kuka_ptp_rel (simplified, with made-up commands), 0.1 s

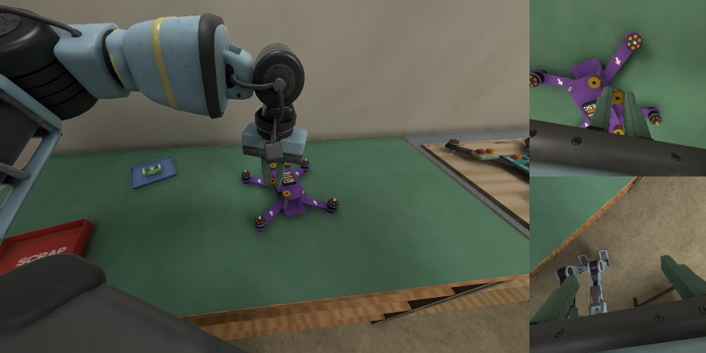R joints 27 122 29 122 128 -90 42, 366 -339 206, 0 0 -100, 0 -100 0, 110. L joints 146 28 -102 102 -70 85 73, 490 102 106, 0 0 -100, -3 100 0, 16. Torso joints 329. Base. Head 19 44. Camera 217 27 384, 68 24 -69, 33 -95 0

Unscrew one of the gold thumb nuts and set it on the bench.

L: PTP_REL {A1 0.04, A2 1.74, A3 0.14, A4 1.65, A5 -0.27, A6 0.14, A7 -10.91}
L: GRIP(12.6)
